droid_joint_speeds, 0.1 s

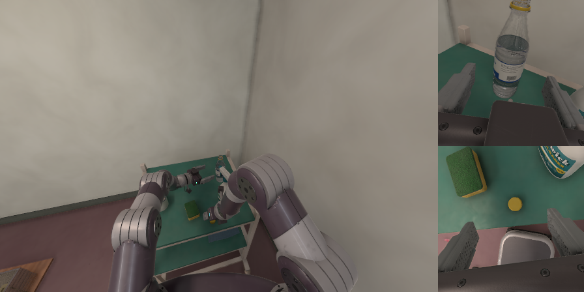R joints -32 18 27 119 1 -10 -165, 389 18 932, 36 22 -91, 30 -95 -11, 94. L joints 7 61 28 58 -72 -64 31, 659 71 935, 57 -79 -22, -81 -58 -2, 94. Torso joints 727. Camera 30 1 1617, 80 0 -60, 0 -100 0

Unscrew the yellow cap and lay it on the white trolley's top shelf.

[-0.01, -0.06, -0.03, 0.03, 0.05, 0.05, -0.04, 0.00, 0.04, -0.06, 0.02, 0.06, -0.03, -0.03, -0.01, 0.00, 0.000]
